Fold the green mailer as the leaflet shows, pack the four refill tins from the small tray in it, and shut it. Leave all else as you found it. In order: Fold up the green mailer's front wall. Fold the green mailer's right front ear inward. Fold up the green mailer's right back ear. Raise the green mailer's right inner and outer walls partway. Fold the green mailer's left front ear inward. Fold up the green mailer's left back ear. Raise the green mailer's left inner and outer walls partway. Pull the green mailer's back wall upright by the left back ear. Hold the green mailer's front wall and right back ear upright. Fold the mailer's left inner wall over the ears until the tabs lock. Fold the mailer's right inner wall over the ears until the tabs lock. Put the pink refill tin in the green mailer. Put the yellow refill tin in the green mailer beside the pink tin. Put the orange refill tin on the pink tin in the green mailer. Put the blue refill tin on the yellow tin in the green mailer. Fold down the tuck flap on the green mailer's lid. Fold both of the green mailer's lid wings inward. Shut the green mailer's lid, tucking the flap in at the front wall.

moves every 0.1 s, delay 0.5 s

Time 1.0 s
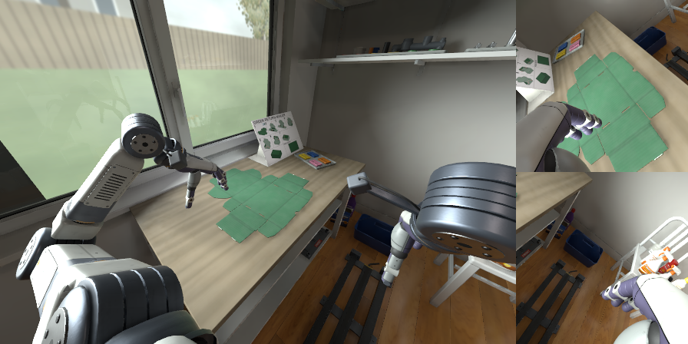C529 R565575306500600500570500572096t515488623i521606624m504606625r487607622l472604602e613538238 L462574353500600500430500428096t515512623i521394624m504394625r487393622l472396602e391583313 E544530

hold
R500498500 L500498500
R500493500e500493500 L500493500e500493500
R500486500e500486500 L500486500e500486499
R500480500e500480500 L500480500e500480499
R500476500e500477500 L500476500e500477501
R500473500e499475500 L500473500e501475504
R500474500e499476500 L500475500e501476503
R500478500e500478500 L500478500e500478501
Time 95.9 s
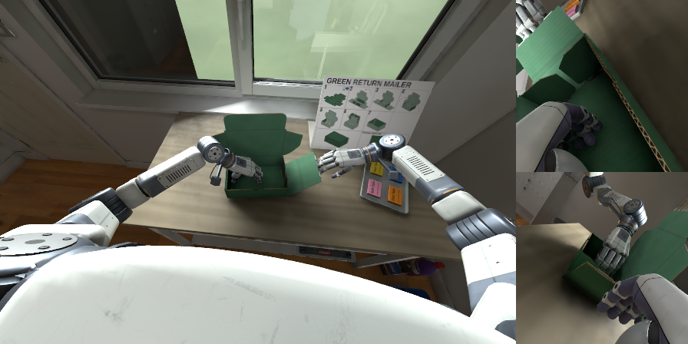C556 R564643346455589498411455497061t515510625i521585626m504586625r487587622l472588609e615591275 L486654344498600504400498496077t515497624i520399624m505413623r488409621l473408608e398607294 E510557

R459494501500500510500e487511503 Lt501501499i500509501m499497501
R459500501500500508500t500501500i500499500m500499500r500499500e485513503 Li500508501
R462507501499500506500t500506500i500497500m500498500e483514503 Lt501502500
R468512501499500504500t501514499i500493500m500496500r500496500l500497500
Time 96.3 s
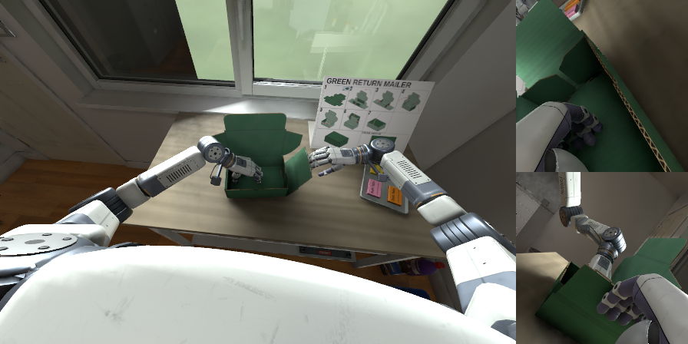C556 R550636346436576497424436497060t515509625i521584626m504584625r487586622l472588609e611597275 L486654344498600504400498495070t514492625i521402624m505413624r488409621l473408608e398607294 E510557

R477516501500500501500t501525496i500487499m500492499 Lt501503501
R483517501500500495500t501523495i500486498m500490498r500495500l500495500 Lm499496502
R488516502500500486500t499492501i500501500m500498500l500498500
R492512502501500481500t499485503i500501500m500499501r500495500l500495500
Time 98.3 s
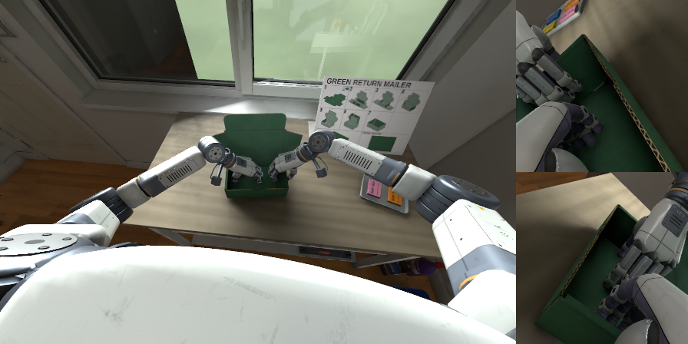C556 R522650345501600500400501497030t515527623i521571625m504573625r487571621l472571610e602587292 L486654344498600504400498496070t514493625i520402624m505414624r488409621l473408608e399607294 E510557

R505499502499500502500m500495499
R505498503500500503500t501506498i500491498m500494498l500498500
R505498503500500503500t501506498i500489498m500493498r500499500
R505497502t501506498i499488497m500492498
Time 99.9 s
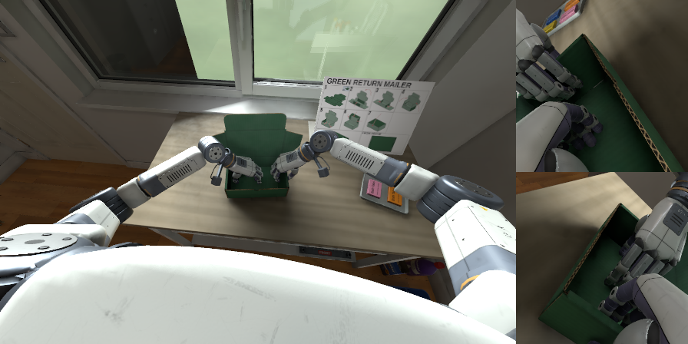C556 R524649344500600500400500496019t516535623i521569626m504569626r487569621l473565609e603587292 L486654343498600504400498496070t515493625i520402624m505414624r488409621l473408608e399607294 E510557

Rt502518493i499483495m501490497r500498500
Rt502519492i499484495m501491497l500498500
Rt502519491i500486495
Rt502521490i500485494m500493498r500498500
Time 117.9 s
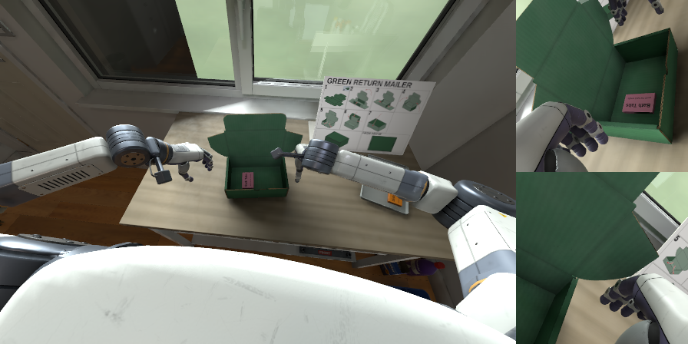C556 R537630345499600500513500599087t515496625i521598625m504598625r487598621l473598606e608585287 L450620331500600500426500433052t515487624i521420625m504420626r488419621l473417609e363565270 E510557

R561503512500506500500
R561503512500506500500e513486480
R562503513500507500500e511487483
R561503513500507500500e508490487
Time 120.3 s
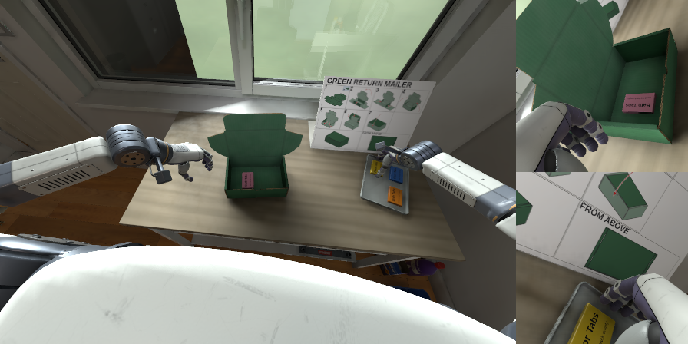C556 R627651361499600500543500590087t515496625i521598625m504598625r487598621l473598606e630576260 L450620331500600500426500433052t515487624i521420625m504420626r488419621l473417609e363565270 E510557

Rt500511500i500488500m500488500r500487500l500492503
Rt500511500i500489500m500487501r500488500
Rt501500500i500501500m500499501r500497500l500495502
Rt500506500i500499500m500502500r500499500
Rt500514501i500495501m500501500r500498500
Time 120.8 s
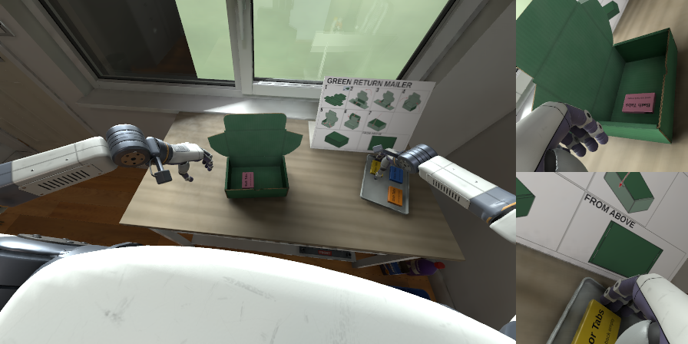C556 R627654361500600501543500590087t515496625i521598625m504598625r487598621l473598606e630578261 L450620331500600500426500433052t515487624i521420625m504420626r488419621l473417609e363565271 E510557

R500502499t500517500i500492500m500497500
R500498499r501497500
R500494500t500516500i499490500m500494500r501496500l500498500
R500485500t500516499i499489500e504490499
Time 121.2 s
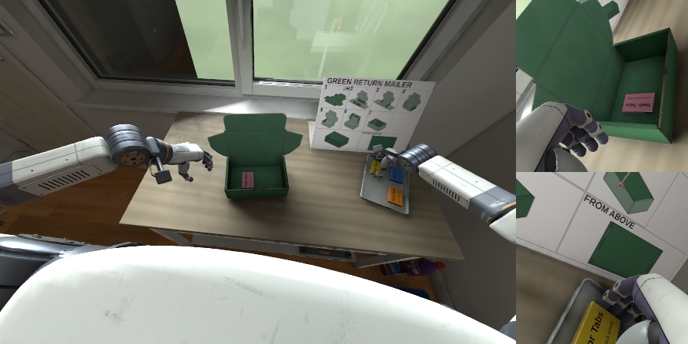C556 R627654361500600501543499590073t515502624i521590625m504591626r487588621l473590609e629578261 L450620331500600500426500433052t515487624i521420625m504420626r488419621l473417609e363565271 E510557

R500480500
R500485500t500517499
hold
hold
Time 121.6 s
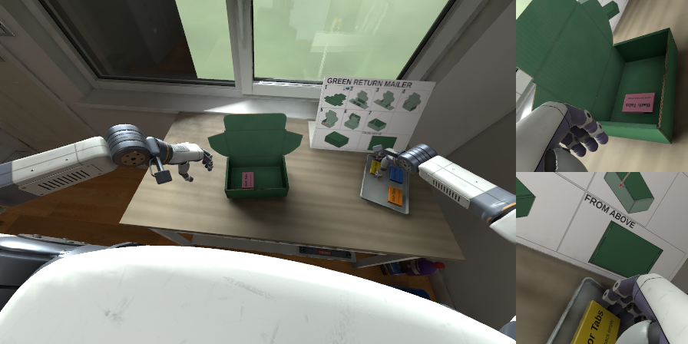C556 R627654361500600500543500590071t516505625i522590625m504591625r487589621l473589609e630578261 L450620331500600500426500433052t515487624i521420625m504420626r488419621l473417609e363565271 E510557

hold
hold
R500488500
R497477499
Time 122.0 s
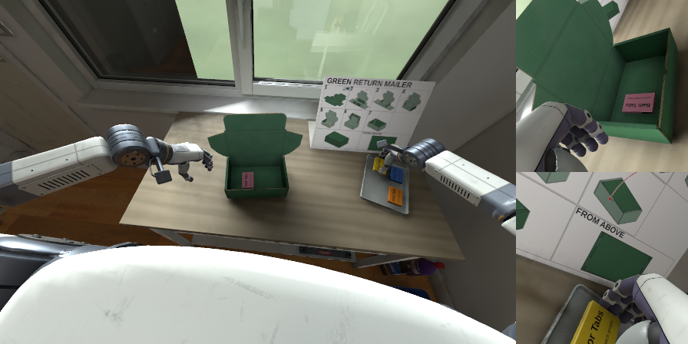C556 R627647361500600500543500590070t516505625i521590625m504590625r487589621l473587609e631574260 L450620331500600500426500433052t515487624i521420625m504420626r488419621l473417609e363565271 E510557

R486471497500498500500
R471474494500496500500
R457482491500495500500
R448491489500494500500
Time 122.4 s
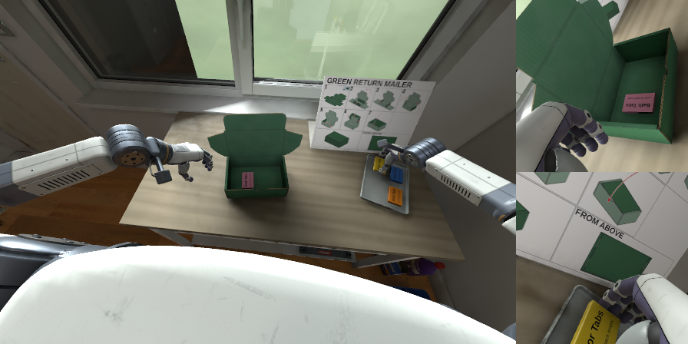C556 R627647361499600500543500590070t516505625i521590625m504590625r487589621l473587609e631574260 L450620331500600500426500433052t515487624i521420625m504420626r488419621l473417609e363565270 E510557

R444495488500493500500e498501505
R443496488499493500500
R443496489499494500500
R442497488500493501500
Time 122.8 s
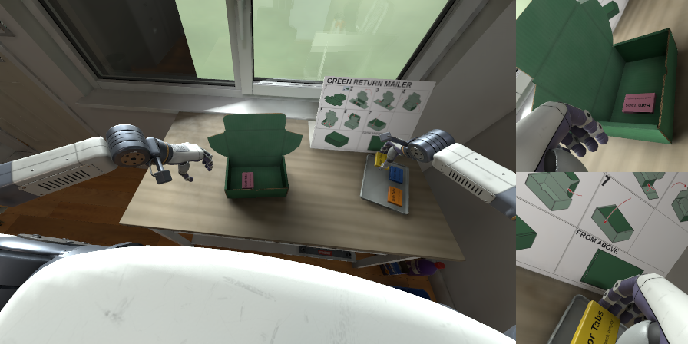C556 R623638360499600500541500591070t516505625i521590625m504590625r487589621l473587609e633571258 L450620331500600500426500433052t515487624i521420625m504420626r488419621l473417609e362565270 E510557

R443496488500493501500
R443496488499493500500
R443496490499493500500e485510524
R443496490500494500500e482511526
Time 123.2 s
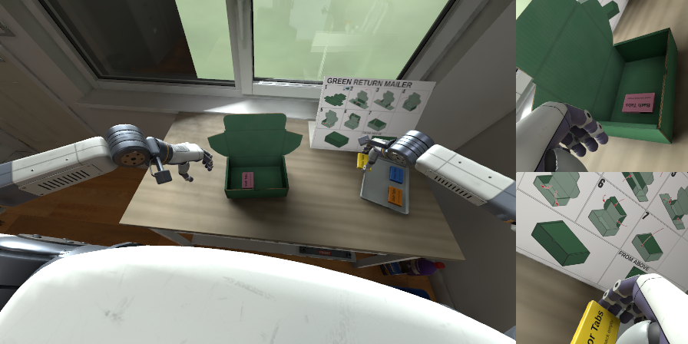C556 R598634354500600501532499595070t516505625i521590625m504590625r487589621l473587609e632572259 L450620331500600500426500433052t515487624i521420625m504420626r488419621l473417609e363565270 E510557

R444496492500494500500e479511528
R442497493500493500500e475513530
R443497496500493500500e471512532
R443498498499493501500e467512532
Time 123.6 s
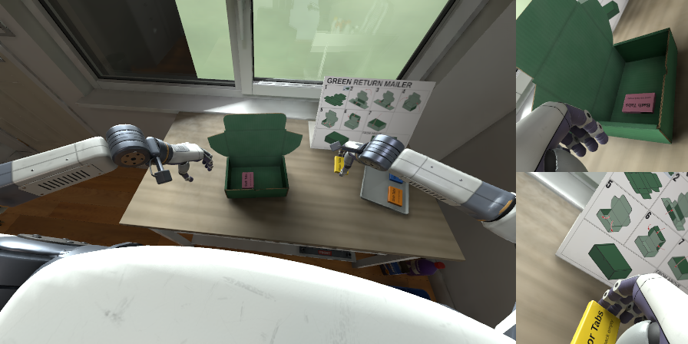C556 R574632349500600500523500597070t516505625i521590625m504590625r487589621l473587609e628577266 L450620331500600500426500433052t515487624i521420625m504420626r488419621l473417609e363565271 E510557

R442498500499493500500e463511532
R442498501500494500500e459510531
R442500501500494500500e458509528
R445505502500494500500e458509524
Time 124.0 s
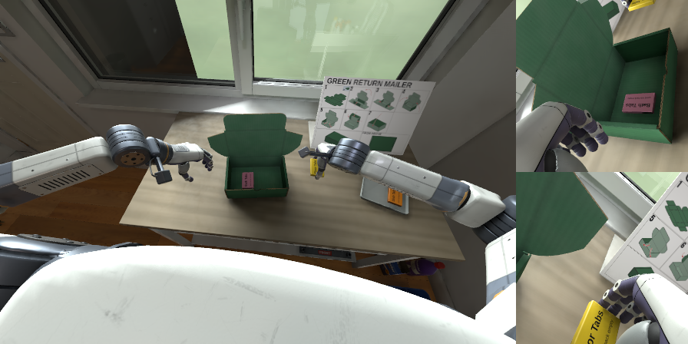C556 R549631345500600500513500599070t516505625i521590625m504590625r487589621l473587609e619582278 L450620331500600500426500433052t515487624i521420625m504420626r488419621l473417609e363565271 E510557

R457522502500495500500e466514513
R472539502501497501500e477519501
R486547501e486520494
R495544501
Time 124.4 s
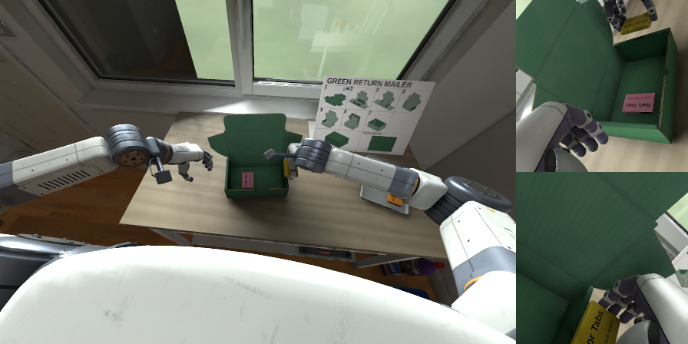C556 R525630345500600500503500600070t516505625i521590625m504590625r487589621l473587609e603586291 L450620331500600500426500433052t515487624i521420625m504420626r488419621l473417609e363565270 E510557

R499535501500500500500
R500525500t500513500i500492500m500497500r500497500
R501513500t500504500i500497500m500499500r500499500
Rt500499500i500501500m500501500r500501500l500501500
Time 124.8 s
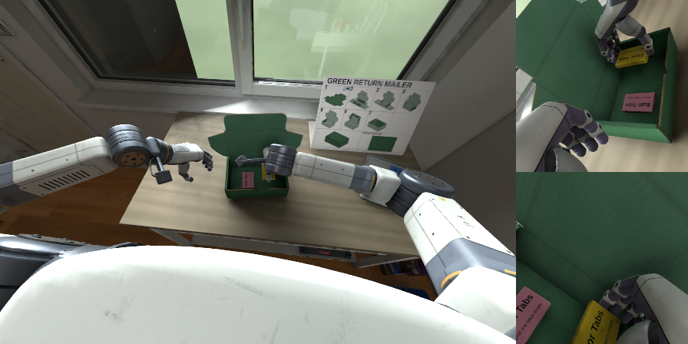C556 R506638345500600500496500600070t516505625i521590625m504590625r487589621l473587609e588592297 L450620331500600500426500433052t515487624i521420625m504420626r488419621l473417609e363565270 E510557

Rt500497500i500504500m500504500r500504500
R501502500t500496500i500505500m500506500r500506500l500505499
Rt500493500i500507500m500510500r500509500l500510496
Rm500510500r501506500
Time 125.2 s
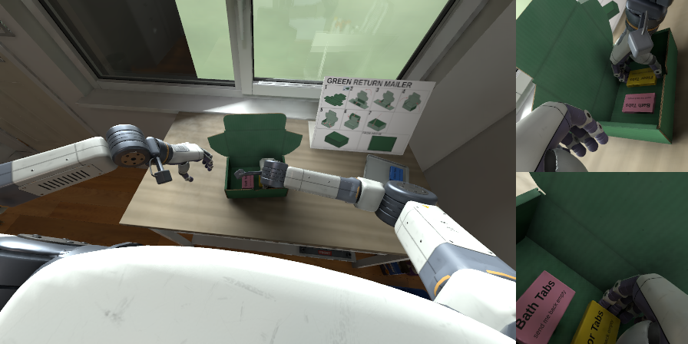C556 R504653346500600500496500600070t516505625i521590625m504590625r487589621l473587609e585598294 L450620331500600500426500433052t515487624i521420625m504420626r488419621l473417609e363565270 E510557

Rt499498500m500509500
Rm500506500
Rm500504501
hold
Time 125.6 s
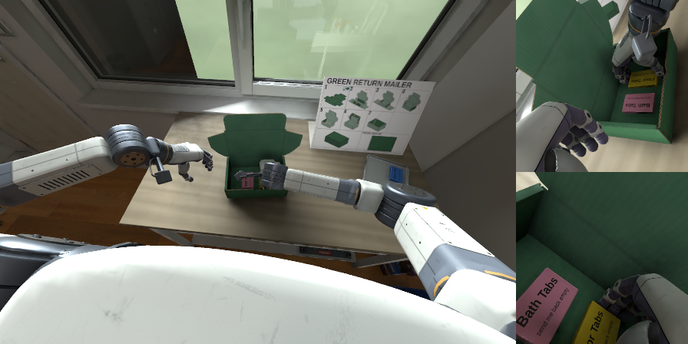C556 R504654346499600501496499600077t516501624i521593625m504591625r487592621l472590609e585599294 L450620331500600500426500433052t515487624i521420625m504420626r488419621l473417609e363565271 E510557

hold
R502490500m500502500
R502478500m500501500
R503463500m500497500e506483509
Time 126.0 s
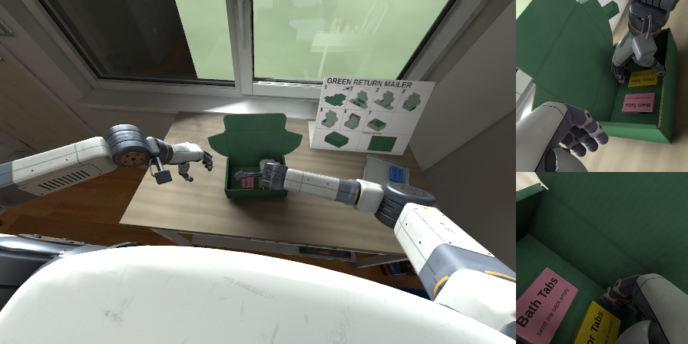C556 R504654346499600501496499600089t515495624i521598625m504600625r488598621l473595607e585599294 L450620331500600500426500433052t515487624i521420625m504420626r488419621l473417609e363565271 E510557

R505454498m500496500e508479511
R514452497500501500500e515479507
R525459495500502500500m500498500e523481500
R540477494499504500500
R552493492499506500500
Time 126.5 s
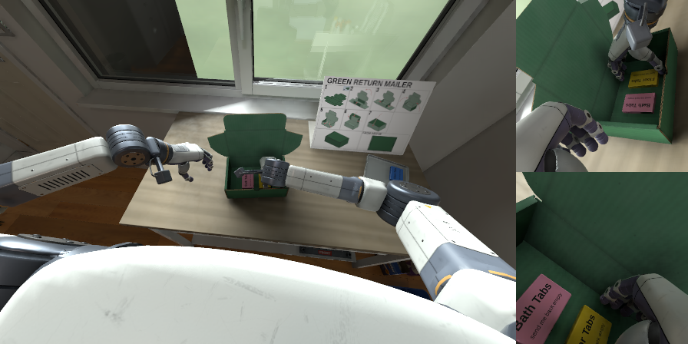C556 R505648346499600500496500600089t515496624i521598625m504602625r488598621l473595607e586597295 L450620331500600500426500433052t515487624i521420625m504420626r488419621l473417609e363565270 E510557

R558501491500506500500
R558503491500506500500e543490466
R558503492500507500500e541486464
R557503492500507500500e538485462
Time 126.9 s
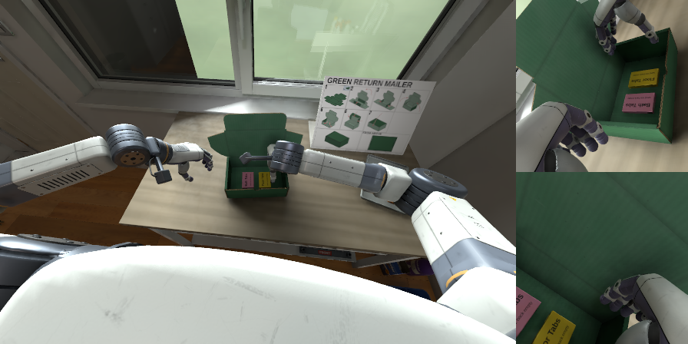C556 R513629344499600501498499600087t515496624i521598625m504598625r488598621l473595607e593589297 L450620331500600500426500433052t515487624i521420625m504420626r488419621l473417609e363565270 E510557

R558503491499506499500
R557503491499506500500
R558503492500506500500
R557503493500506500500
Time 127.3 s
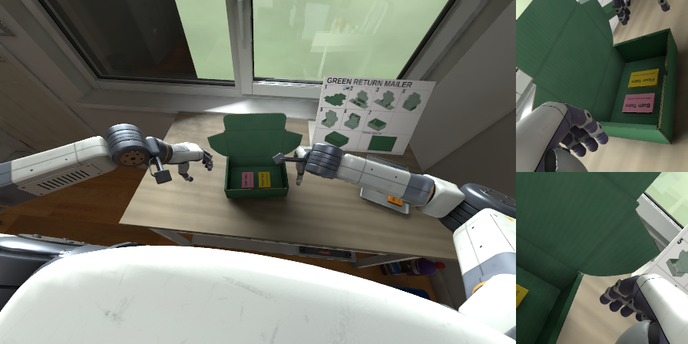C556 R536630341499600500508500600087t515496624i521598625m504598625r488598621l473595607e610585285 L450620331500600500426500433052t515487624i521420625m504420626r488419621l473417609e362565271 E510557

R558502493500507500500
R558502493500507500500e518476463
R558503492500506500500
R557503492500506500500
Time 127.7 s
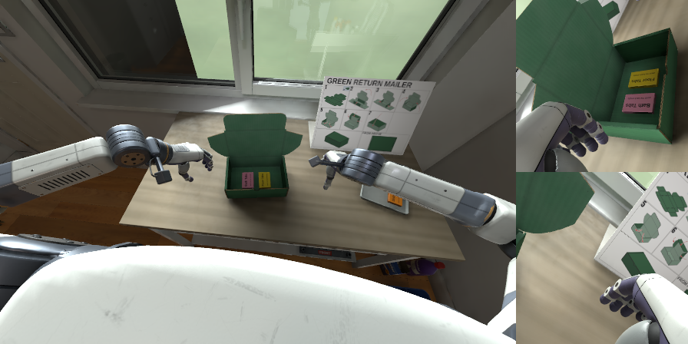C556 R561631337499600500517500599087t515496624i521598625m504598625r488598621l473595607e626579268 L450620331500600500426500433052t515487624i521420625m504420626r488419621l473417609e363565270 E510557

R558503492500506499500
R558503492500507499500
R557502493500507500500
R556503493500506500500
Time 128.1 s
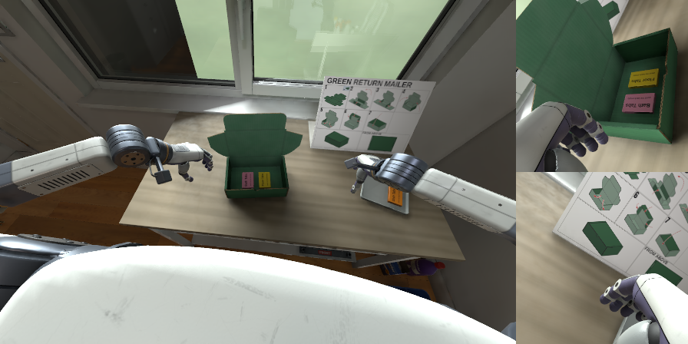C556 R586632334499600500526500597087t515496624i521598625m504598625r488598621l473595607e635570251 L450620331500600500426500433052t515487624i521420625m504420626r488419621l473417609e362565271 E510557

R554508493500506500500
R548513493500505500500
R529520496500503500500
R511524498
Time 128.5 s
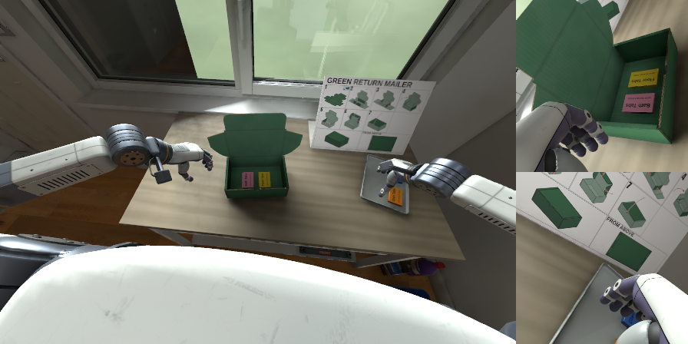C556 R610633331500600500535500594087t515496624i521598625m504598625r488598621l473595607e639562238 L450620331500600500426500433052t515487624i521420625m504420626r488419621l473417609e362565271 E510557

R501517500
R500506500
hold
hold
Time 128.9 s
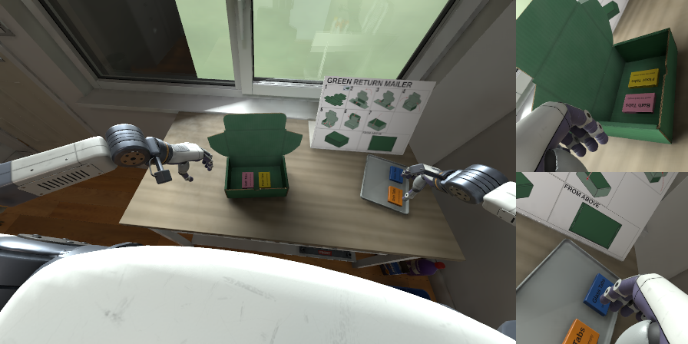C556 R632637329499600500542500591087t515496624i521598625m504598625r488598621l473595607e639558231 L450620331500600500426500433052t515487624i521420625m504420626r488419621l473417609e362565271 E510557

R500507501
R500515501
R500521501
R500521500
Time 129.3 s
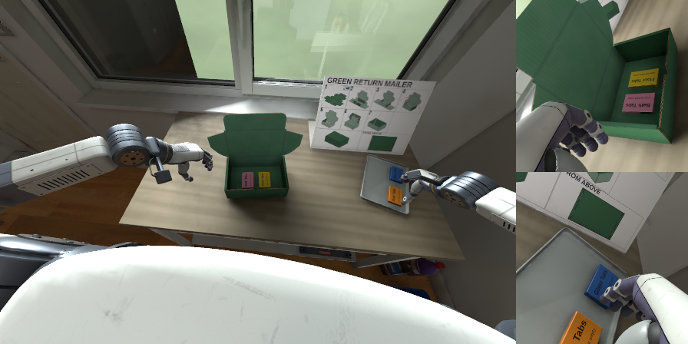C556 R633643328499600500542500591087t515496624i521598625m504598625r488598621l473595607e639560232 L450620331500600500426500433052t515487624i521420625m504420626r488419621l473417609e363565270 E510557

R500518500e499505507
R500514500
R500507501
hold
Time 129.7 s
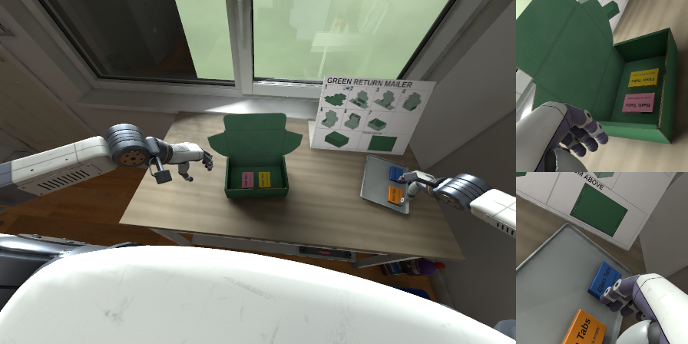C556 R633647329499600500542500591087t515496624i521598625m504598625r488598621l473595607e639561233 L450620331500600500426500433052t515487624i521420625m504420626r488419621l473417609e363565270 E510557

hold
Rt500506500i500494500m500494500r500494500l499494502
Rt500512500i500488500m500488500r500488500
R500502499t500511500i500488500m500487500r500488500l499494501
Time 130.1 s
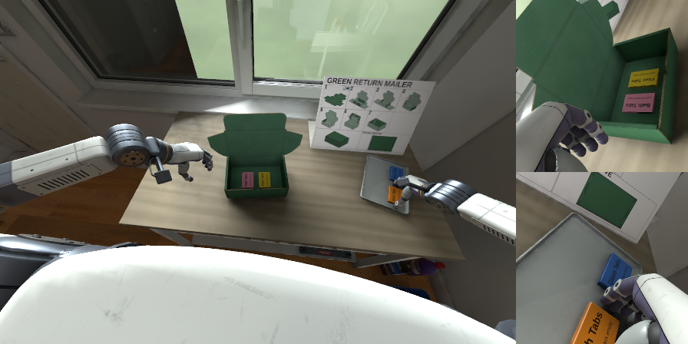C556 R633654329499600500542500591087t515496624i521598625m504598625r488598621l473595607e638564236 L450620331500600500426500433052t515487624i521420625m504420626r488419621l473417609e363565270 E510557

Rt500504500i500495500m500489500r500495500
Rt500506500i499498500m500503500r500499500l499504499
Rt500514500i499495500m500503500r500499500
Rt501520500i500492501m500501501r500498500
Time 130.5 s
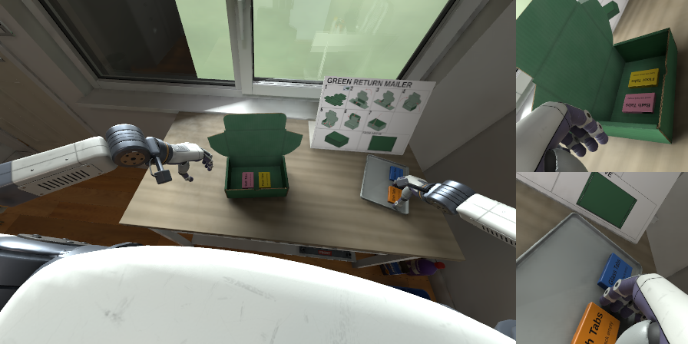C556 R633654329500600501542499591081t515500625i521594625m504597625r488594621l473590609e638564236 L450620331500600500426500433052t515487624i521420625m504420626r488419621l473417609e363565271 E510557

R500498500t500518500m500499501
R500493500t500519499i500487500m500495500l500497500
R500485500
R500480500
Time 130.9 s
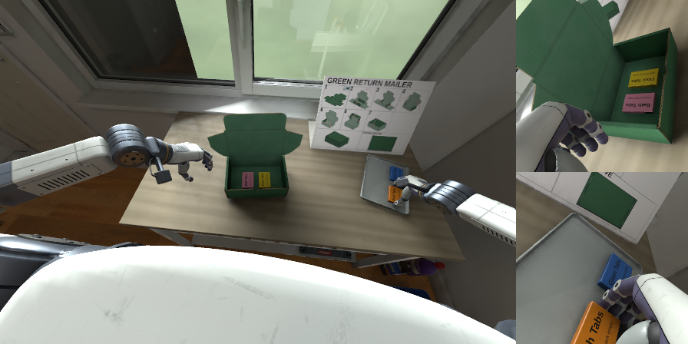C556 R633654329500600501542500591072t515503624i521589625m504590625r488589621l473586610e639564236 L450620331500600500426500433052t515487624i521420625m504420626r488419621l473417609e363565271 E510557

R500485500
hold
hold
hold
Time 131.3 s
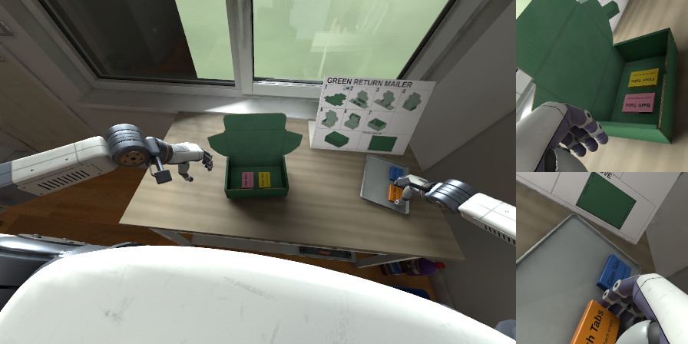C556 R633652329499600500542500591070t515505625i521590626m504591625r487589621l472586610e638563235 L450620331500600500426500433052t515487624i521420625m504420626r488419621l473417609e362565270 E510557

R500488500
R497476500
R484471502500499500500
R466475504500497500500
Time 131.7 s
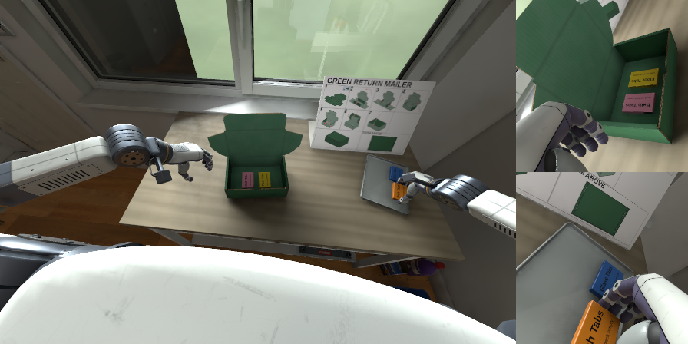C556 R633647329499600500542500591070t515505624i521589625m504590625r487589621l472586609e639561234 L450620331500600500426500433052t515487624i521420625m504420626r488419621l473417609e363565271 E510557

R452483507500495500500
R443491508500494500500
R441495508500494500500
R440496508500494500500e495515528
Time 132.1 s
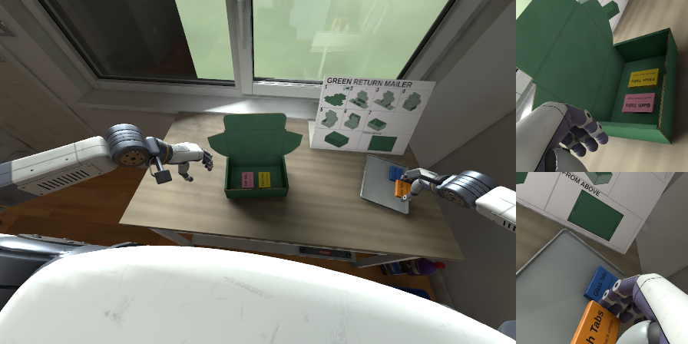C556 R632641329499600500542500591070t515505624i521589625m504590625r487589621l472586609e639559232 L450620331500600500426500433052t515487624i521420625m504420626r488419621l473417609e362565271 E510557

R440496508500494500500
R440496508500494500500
R440497508499495501500
R440497508499494501500
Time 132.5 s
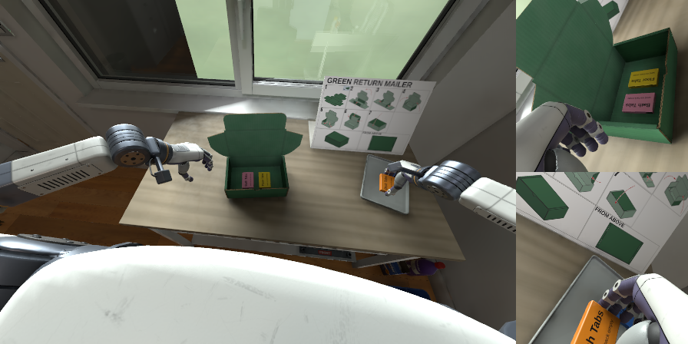C556 R611634331500600500536500593070t515505624i521589625m504590625r487589621l472586609e639561235 L450620331500600500426500433052t515487624i521420625m504420626r488419621l473417609e363565270 E510557

R440496508500494500500e480520542
R440496507500494500500e476518544
R439496507500494500500
R440497507500494500500
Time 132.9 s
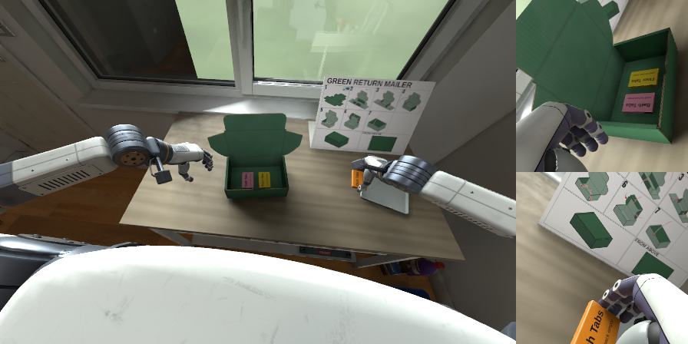C556 R589633334500600501529499596070t515505624i521589625m504590625r487589621l472586609e636568248 L450620331500600500426500433052t515487624i521420625m504420626r488419621l473417609e363565270 E510557

R440497507500494500500
R441498507500494500500e461514540
R440498507500494500500e458511539
R440498506500494500500e455510536
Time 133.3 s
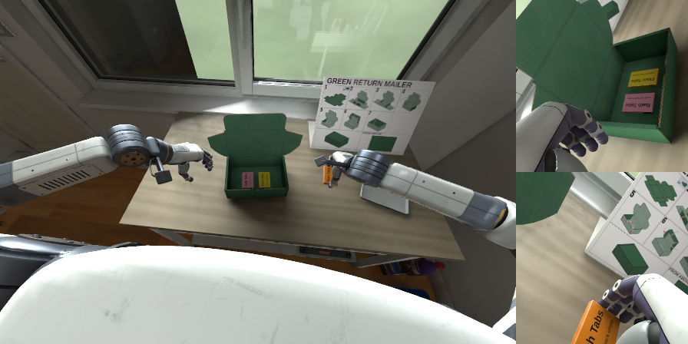C556 R560631337499600500520500598070t515505624i521589625m504590625r487589621l472586609e628577266 L450620331500600500426500433052t515487624i521420625m504420626r488419621l473417609e363565270 E510557

R441499506500495500500e454509532
R440499506501495500500e452507529
R439499505500494501500e449505526
R441501505500494501500e450504521
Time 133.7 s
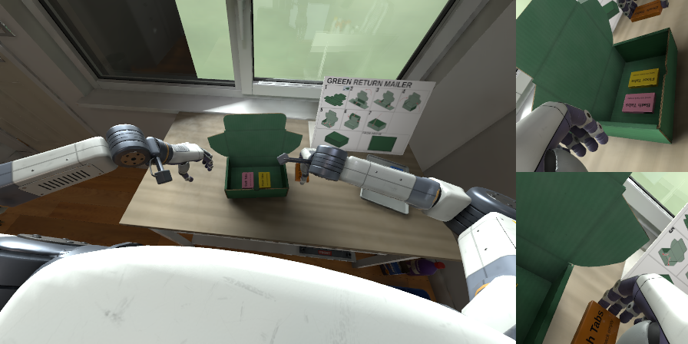C556 R534630340500600500511500599070t515505624i521589625m504590625r487589621l472586609e612585283 L450620331500600500426500433052t515487624i521420625m504420626r488419621l473417609e363565271 E510557

R449514505500495500500e456507512
R458529505501496500500e463512504
R475540504e477516496
R489544502i499488500r502497500e488518492
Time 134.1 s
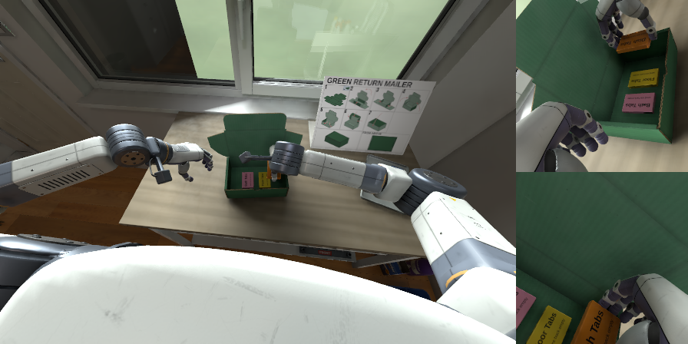C556 R509629343500600500503500600070t515505624i521589625m504590625r487589621l472586609e592589297 L450620331500600500426500433052t515487624i521420625m504420626r488419621l473417609e362565270 E510557

R498538501e496515491
R500527500t500515500i499491500m500497500r501497500
R500514500t500505500i500497500m500499500r500499500
R500504500t500499500i500501500m500501500r499501500l500501500
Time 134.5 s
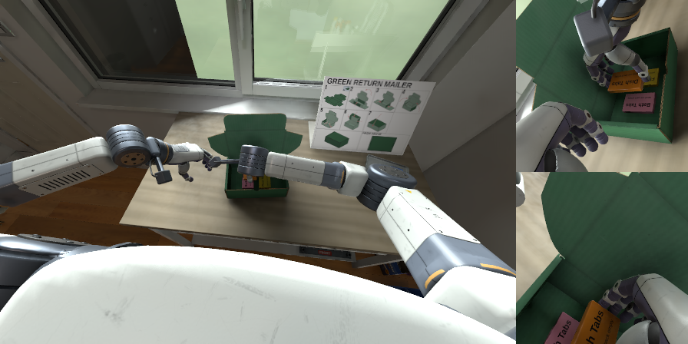C556 R488638345500600500496500600070t515505624i521589625m504590625r487589621l472586609e573592303 L450620331500600500426500433052t515487624i521420625m504420626r488419621l473417609e363565270 E510557

Rt500497500i500503500m500503500r499503500l500503500
Rt500496500i500505500m500505500r500505500
Rt500492500i500508500m500507500r500508500l500509497
Rt500494500i500505500m500504500l500509496
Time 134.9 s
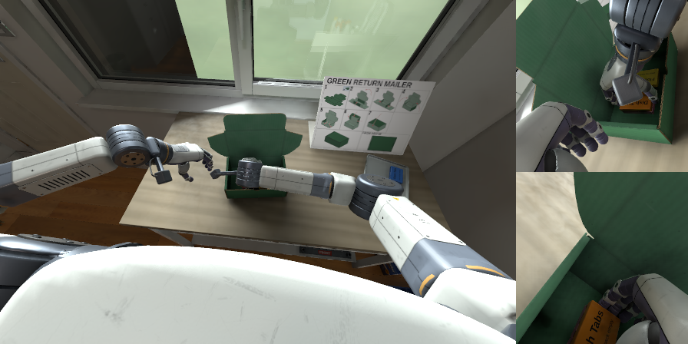C556 R487651345500600500496500600071t515504624i521589625m504590625r488589621l472586609e569598300 L450620331500600500426500433052t515487624i521420625m504420626r488419621l473417609e362565270 E510557

Rt500497500m500502500
Rl500504498
hold
hold
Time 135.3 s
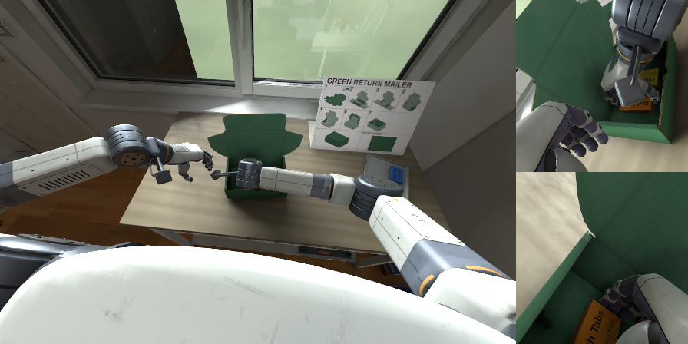C556 R487652345499600500496500600080t515500624i521594625m504595625r487594621l472589609e569599299 L450620331500600500426500433052t515487624i521420625m504420626r488419621l473417609e363565270 E510557

R501488499
R502474499
R503459499e506483510
R508451499e509479512
R524458499500502500500e522482505
R542473499499504500500e536488496
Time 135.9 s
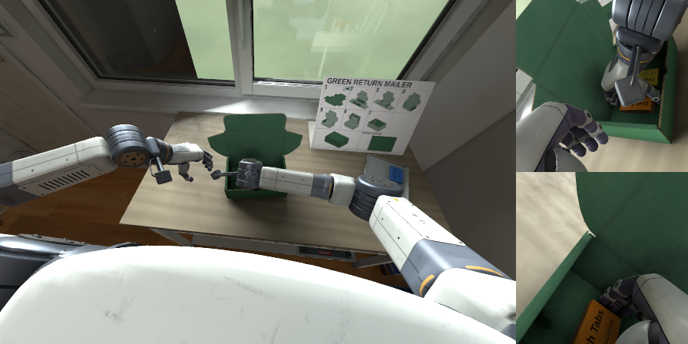C556 R487652345499600500496500600088t515495624i521598625m504598625r487598621l473596606e570599300 L450620331500600500426500433052t515487624i521420625m504420626r488419621l473417609e363565270 E510557

R556487499499505500500e547493486
R561497499500505500500e551495479
R563502499500505500500e551494474
R562502499499505499500e548492472
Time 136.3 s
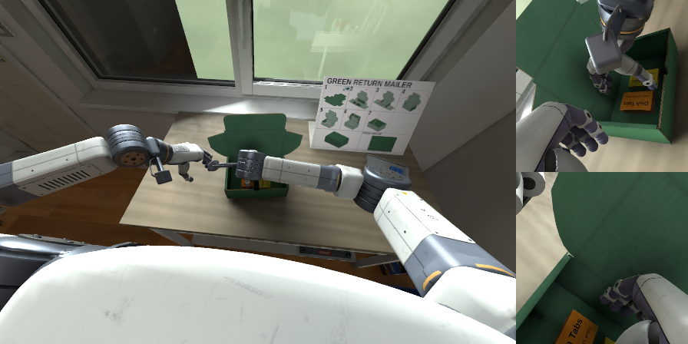C556 R488639345499600501496499600088t515495624i521598625m504598625r487598621l473596606e572593303 L450620331500600500426500433052t515487624i521420625m504420626r488419621l473417609e363565270 E510557

R561503499499506499500e546490470
R562503500500506500500e544488467
R562502501500505500500e541487465
R562502501500505500500e536486464
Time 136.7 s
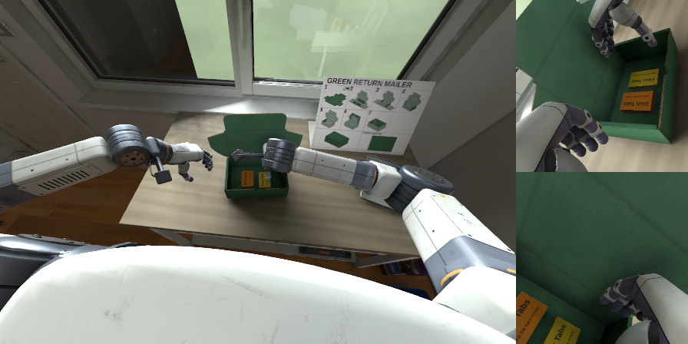C556 R507629344499600500502500600088t515495624i521598625m504598625r487598621l473596606e591589298 L450620331500600500426500433052t515487624i521420625m504420626r488419621l473417609e363565270 E510557

R562502502500506500500e533484463
R561502503500506500500e528483465
R562503504500506500500e524484466
R562503505500505500500e521484468
